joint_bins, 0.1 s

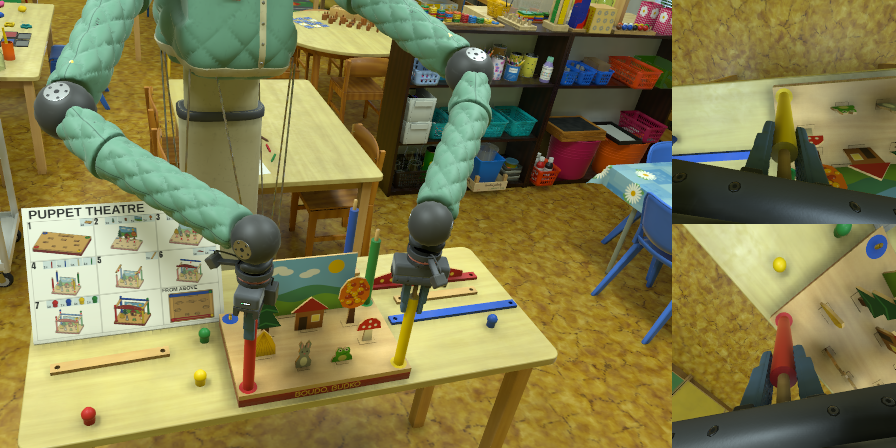R joints 63 26 -76 68 -113 82 159, 930 -151 197, 0 0 -100, -88 48 0, 23. L joints 74 28 -97 66 82 -71 -160, 942 193 199, 0 0 -100, -34 -94 0, 23. Torso joints 911. Camera 1790 -392 1006, -77 35 -53, 35 93 11

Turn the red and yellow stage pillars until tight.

128 128 128 128 128 128 128 0 128 128 128 128 128 128 128 0 128
